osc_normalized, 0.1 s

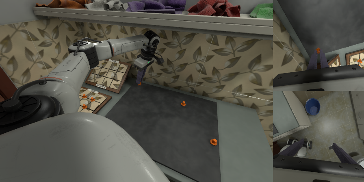R 420 -336 219, 0 0 -100, 0 -100 0, 128. L 479 578 69, -8 24 -97, -94 -34 -1, 12. Base. Head 56 38. Camera 119 71 477, 44 65 -62, 83 -56 0

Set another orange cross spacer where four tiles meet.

[0.000, 0.000, 0.000, 0.000, 0.000, 0.000, -1.00, -0.140, 0.030, 0.004, -0.006, 0.002, 0.014, 0.88, 0.000, 0.000, 0.000, 0.000, 0.000]
